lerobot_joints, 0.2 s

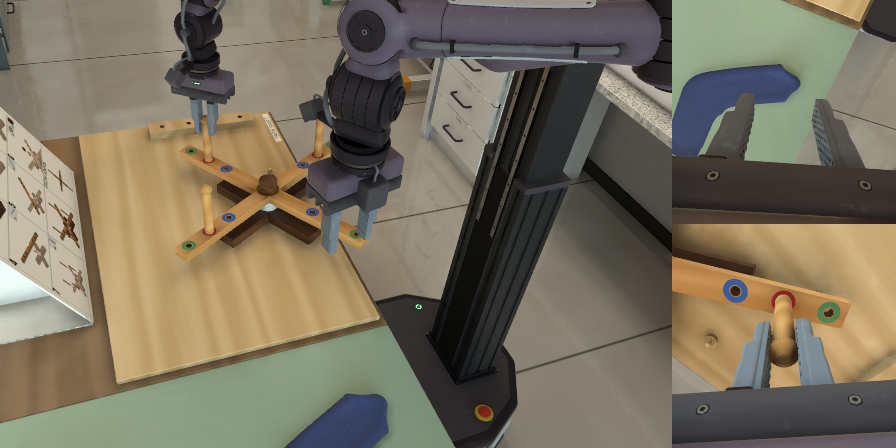R joints 87 40 -113 84 -63 2 83, 515 -226 959, -1 4 -100, 78 -62 -3, 18. L joints 120 60 -125 111 -77 11 61, 443 302 1119, 0 0 -100, -97 -24 0, 44. Torso joints 888. Base. Camera 724 844 1674, -33 -68 -66, -93 36 9
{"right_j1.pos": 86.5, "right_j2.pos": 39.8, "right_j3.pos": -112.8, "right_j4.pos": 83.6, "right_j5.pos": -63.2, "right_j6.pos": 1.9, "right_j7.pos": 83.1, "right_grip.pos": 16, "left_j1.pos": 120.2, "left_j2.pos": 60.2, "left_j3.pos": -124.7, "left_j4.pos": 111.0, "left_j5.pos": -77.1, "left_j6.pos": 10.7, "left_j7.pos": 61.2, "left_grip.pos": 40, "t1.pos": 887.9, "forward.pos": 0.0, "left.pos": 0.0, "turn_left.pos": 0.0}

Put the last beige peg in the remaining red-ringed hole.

{"right_j1.pos": 87.1, "right_j2.pos": 40.1, "right_j3.pos": -112.6, "right_j4.pos": 85.7, "right_j5.pos": -64.0, "right_j6.pos": -0.1, "right_j7.pos": 85.1, "right_grip.pos": 0, "left_j1.pos": 120.3, "left_j2.pos": 60.4, "left_j3.pos": -124.7, "left_j4.pos": 111.2, "left_j5.pos": -77.2, "left_j6.pos": 10.7, "left_j7.pos": 61.3, "left_grip.pos": 40, "t1.pos": 888.0, "forward.pos": 0.0, "left.pos": 0.0, "turn_left.pos": 0.0}
